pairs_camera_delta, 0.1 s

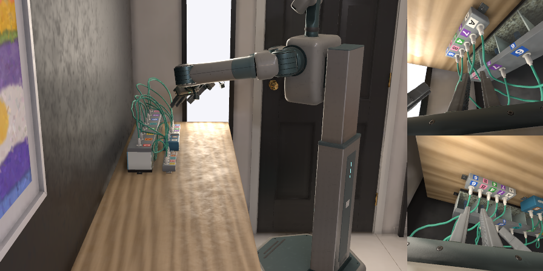R -79 -199 2916, -69 72 2, 27 28 -92, 22. L -156 -168 2788, -47 51 72, -76 18 -63, 22. Base. Camera 827, 1 -96 -29

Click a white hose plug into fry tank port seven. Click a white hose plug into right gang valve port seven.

R: position x=+0 y=+0 z=+0 | L: position x=+55 y=-9 z=-2 rotation rx=+0.0 ry=+0.1 rz=-0.1 | base forward=+0 left=+0 turn_left=+0.0
